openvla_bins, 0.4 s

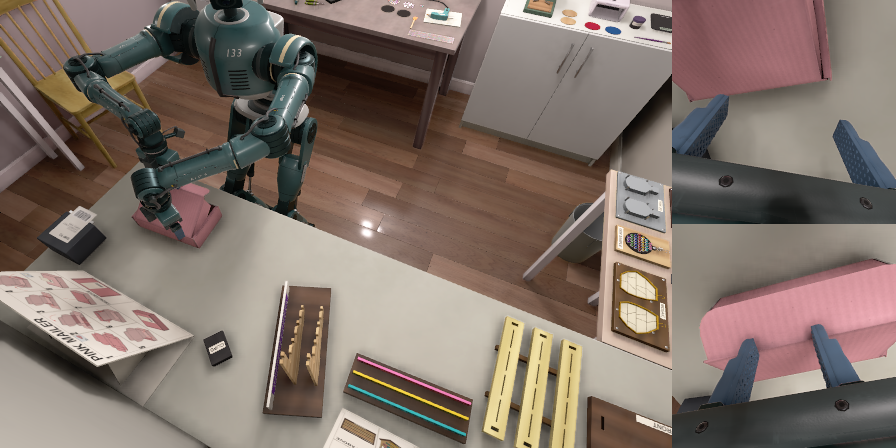R -508 -129 1096, -4 63 77, 92 32 -21, 50. L -465 -9 1001, -19 38 90, 65 74 -18, 99. Base. Camera 976, 1 -56 -83

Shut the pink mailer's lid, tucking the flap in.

128 128 128 128 128 128 117 112 130 127 132 130 129 229 128 128 128
